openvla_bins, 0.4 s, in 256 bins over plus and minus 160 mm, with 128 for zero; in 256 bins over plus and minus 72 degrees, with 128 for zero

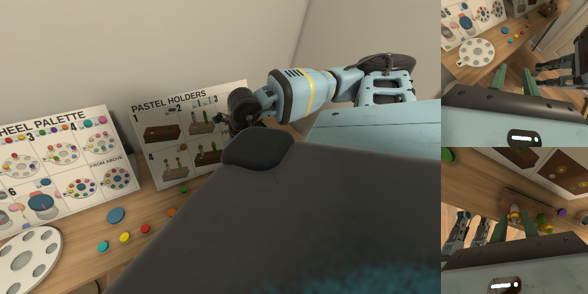R 56 47 564, 0 70 72, 46 -64 62, 31. L -448 298 129, 39 -4 92, 87 34 -36, 34. Base. Head -54 46. Camera 549, 0 -70 -72

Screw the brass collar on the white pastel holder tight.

128 128 128 128 126 126 1 128 128 128 128 128 128 78 128 128 128 128 128
